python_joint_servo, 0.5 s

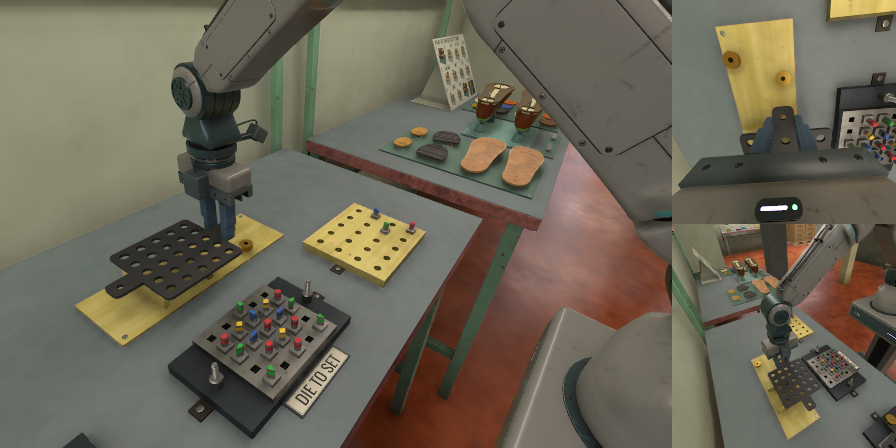R joints -10 47 -7 84 7 49 85, 652 56 82, 0 0 -100, -100 -9 0, 29. Torso joints 545. Base. Camera 208 360 448, 48 -69 -55, -78 -62 9
arm.servo_j([-0.171, 0.826, -0.120, 1.460, 0.119, 0.859, 1.488])
arm.gripper.move(0.029)
torso.move(0.545)
base.move(0.000, 0.000, 0.000)

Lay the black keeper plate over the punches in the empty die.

arm.servo_j([-0.173, 0.626, -0.105, 1.854, 0.107, 0.667, 1.481])
arm.gripper.move(0.019)
